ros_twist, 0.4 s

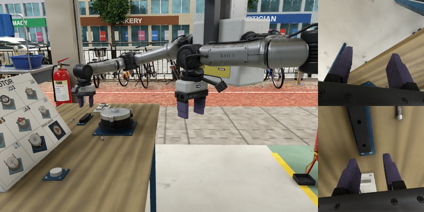R 556 -426 66, 0 1 -100, 84 -54 -1, 40. L 407 235 169, 0 0 -100, 100 9 0, 60. Base. Camera 886 799 399, -52 -81 -27, -84 54 -1

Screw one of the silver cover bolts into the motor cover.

right_twist: {linear: {x: 0.191, y: 0.097, z: 0.013}, angular: {x: -0.01, y: -0.01, z: 0.10}}
right_gripper: {position: 0.040}
left_twist: {linear: {x: 0.000, y: 0.000, z: 0.000}, angular: {x: 0.00, y: 0.00, z: 0.00}}
left_gripper: {position: 0.060}
cmd_vel: {linear: {x: 0.000, y: 0.000}, angular: {z: 0.000}}
